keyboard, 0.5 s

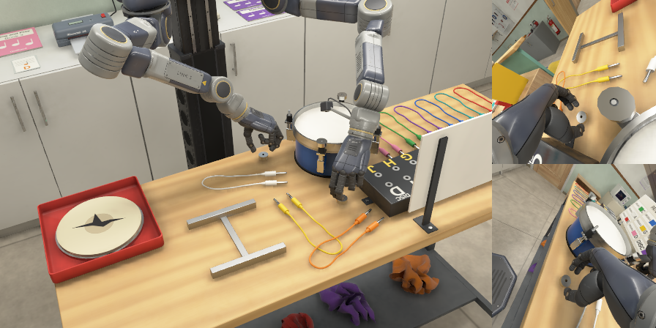R -3 823 1169, 0 100 -1, 98 0 18, 36, tips 14 21 124, 24 72 125, 7 72 125, -10 40 66, -22 39 60. L 192 822 971, 0 100 0, 50 0 87, 36, tips 15 -21 124, 24 -72 125, 7 -73 126, -10 -41 66, -22 -40 59. Base. Camera 866, -4 60 80, 100 6 0

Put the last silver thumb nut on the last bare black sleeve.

R> f16 w2 L> a1 f16 x1
